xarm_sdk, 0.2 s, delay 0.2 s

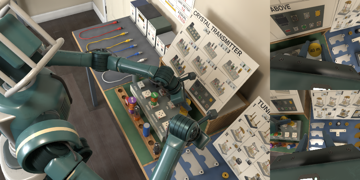R 519 -329 272, 53 14 -83, 26 -97 0, 48. L 616 -130 166, 50 -23 -83, -44 -90 -2, 37. Base. Camera 118 -671 1080, 27 59 -76, 91 -42 0
right.set_servo_cartesian([519.2, -328.9, 271.6, -179.9, -33.6, 14.9])
right.set_gripper_position(372)
left.set_servo_cartesian([615.9, -130.3, 165.8, -178.6, -33.4, -27.1])
left.set_gripper_position(290)
base.move(0.0, 0.0, 0.0)

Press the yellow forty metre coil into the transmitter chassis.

right.set_servo_cartesian([519.2, -328.8, 271.6, -179.9, -33.6, 14.9])
left.set_servo_cartesian([614.5, -130.1, 162.0, -178.8, -33.4, -27.2])
left.set_gripper_position(0)
base.move(-0.1, 0.2, 0.0)
